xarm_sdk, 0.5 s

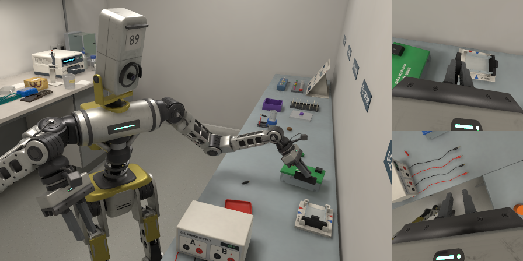R 476 -254 314, 39 20 -90, 45 -89 0, 24. L 423 661 142, 64 36 -68, 49 -87 0, 11. Base. Camera 1083 -382 833, -74 53 -41, 57 82 3
right.set_servo_cartesian([475.6, -253.9, 314.3, 180.0, -26.1, 27.0])
right.set_gripper_position(185)
left.set_servo_cartesian([422.6, 661.2, 142.0, -179.9, -47.2, 29.0])
left.set_gripper_position(85)
base.move(0.0, 0.0, 0.0)

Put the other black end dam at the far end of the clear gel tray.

right.set_servo_cartesian([475.7, -254.0, 314.0, 180.0, -26.1, 27.0])
left.set_servo_cartesian([499.5, 662.5, 102.0, -180.0, -46.7, 31.5])
left.set_gripper_position(0)
